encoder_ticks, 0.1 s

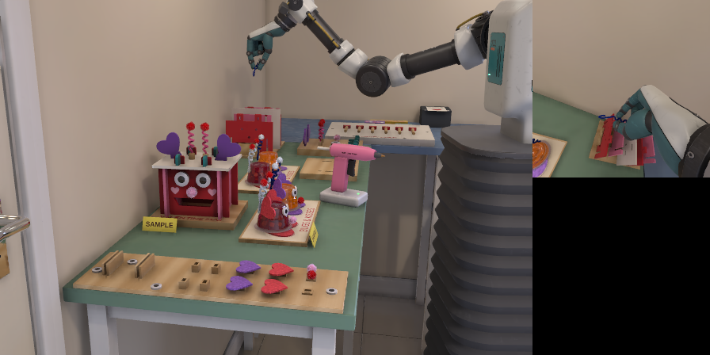R joints 61 31 75 21 -92 8, 623 -478 302, 14 5 -99, 94 -30 12, 0, tips 15 36 124, 16 56 125, 7 45 62, -10 42 56, -22 42 51. Torso joints 360. Base. Camera 550 1283 434, 2 -96 -27, -100 -2 0
2746,2400,2899,2292,1005,2138,0,15,36,124,16,56,125,7,45,62,-10,42,56,-22,42,51,360,0,0,2048

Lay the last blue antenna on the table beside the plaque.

2738,2402,2898,2302,1012,2145,0,16,47,121,18,44,121,7,45,62,-10,43,56,-22,42,51,360,0,0,2048
